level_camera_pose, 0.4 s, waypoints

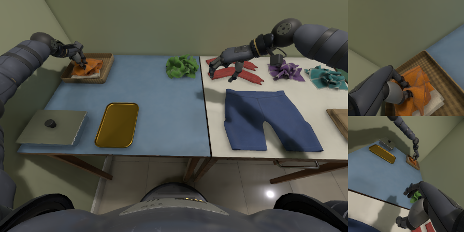R 191 393 439, -13 99 4, -96 -14 26, 60, tips 15 9 124, 24 84 125, 7 84 126, -10 40 66, -21 39 59. L -459 474 615, -1 100 8, 7 9 -99, 0, tips 13 -35 125, 21 -48 125, 8 -50 126, -10 -43 56, -22 -42 51. Base. Head 0 57. Camera 515, 0 84 54, 100 0 0
R548598360487599504404486526060t500500500i500500500m500500500r500500500l500500500 L385618404499600508507509401000t500500500i500500500m500500500r500500500l500500500 B500500500 E500500

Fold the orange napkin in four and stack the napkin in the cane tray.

Rl501500499 L385618404499600509507509401040t502522500i504471502m499472501r500503508l500502505
